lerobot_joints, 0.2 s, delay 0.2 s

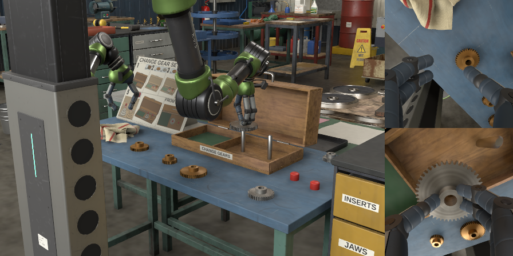R joints -11 14 94 31 -85 129, 564 -68 139, -1 -2 -100, -39 -92 2, 20, tips 0 -19 144, 12 18 146, -12 20 146. L joints 36 -11 126 40 -102 115, 369 346 156, 0 0 -100, 74 -68 0, 40, tips 0 29 146, 12 -28 146, -12 -28 146. Torso joints 681. Base. Camera -733 -1085 600, 69 67 -29, 69 -72 -1
{"right_j1.pos": -11.3, "right_j2.pos": 14.4, "right_j3.pos": 94.5, "right_j4.pos": 31.4, "right_j5.pos": -85.2, "right_j6.pos": 128.6, "right_grip.pos": 16, "right_thumb_x.pos": 0.0, "right_thumb_y.pos": -18.7, "right_thumb_z.pos": 144.1, "right_index_x.pos": 11.5, "right_index_y.pos": 17.5, "right_index_z.pos": 146.1, "right_middle_x.pos": -11.5, "right_middle_y.pos": 20.0, "right_middle_z.pos": 146.5, "left_j1.pos": 36.2, "left_j2.pos": -11.0, "left_j3.pos": 126.3, "left_j4.pos": 40.1, "left_j5.pos": -102.3, "left_j6.pos": 114.6, "left_grip.pos": 31, "left_thumb_x.pos": 0.0, "left_thumb_y.pos": 28.6, "left_thumb_z.pos": 145.7, "left_index_x.pos": 11.5, "left_index_y.pos": -28.2, "left_index_z.pos": 146.5, "left_middle_x.pos": -11.5, "left_middle_y.pos": -28.2, "left_middle_z.pos": 146.5, "t1.pos": 681.3, "forward.pos": 0.0, "left.pos": 0.0, "turn_left.pos": 0.0}

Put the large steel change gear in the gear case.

{"right_j1.pos": -13.3, "right_j2.pos": 18.8, "right_j3.pos": 84.4, "right_j4.pos": 31.0, "right_j5.pos": -79.1, "right_j6.pos": 127.1, "right_grip.pos": 5, "right_thumb_x.pos": 0.0, "right_thumb_y.pos": 1.2, "right_thumb_z.pos": 135.6, "right_index_x.pos": 11.5, "right_index_y.pos": 2.5, "right_index_z.pos": 140.7, "right_middle_x.pos": -11.5, "right_middle_y.pos": 1.2, "right_middle_z.pos": 138.7, "left_j1.pos": 36.3, "left_j2.pos": -11.1, "left_j3.pos": 126.4, "left_j4.pos": 40.1, "left_j5.pos": -102.3, "left_j6.pos": 114.5, "left_grip.pos": 31, "left_thumb_x.pos": 0.0, "left_thumb_y.pos": 28.8, "left_thumb_z.pos": 145.7, "left_index_x.pos": 11.5, "left_index_y.pos": -28.3, "left_index_z.pos": 147.1, "left_middle_x.pos": -11.5, "left_middle_y.pos": -28.3, "left_middle_z.pos": 147.1, "t1.pos": 681.4, "forward.pos": -0.1, "left.pos": 0.0, "turn_left.pos": 0.0}
